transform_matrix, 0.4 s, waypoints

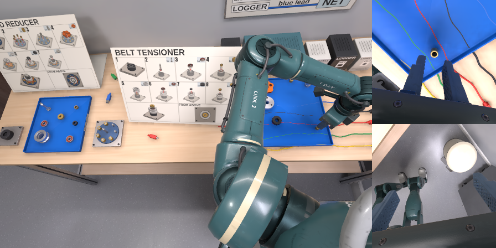R 388 -354 256, 0 0 -100, 0 -100 0, 110. L 450 60 63, 0 0 -100, 95 -32 0, 26. Base. Camera -14 255 790, 28 28 -92, 52 -85 -10
right matrix: 1.000 0.000 0.000 0.388 0.000 -1.000 0.000 -0.354 0.000 0.000 -1.000 0.256; gripper: 0.110
left matrix: 0.316 0.949 0.003 0.450 0.949 -0.316 0.002 0.060 0.003 0.003 -1.000 0.063; gripper: 0.026
base: 0.000 0.000 0.000

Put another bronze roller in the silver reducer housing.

left matrix: 0.316 0.949 0.004 0.451 0.949 -0.316 0.000 0.061 0.002 0.004 -1.000 0.022
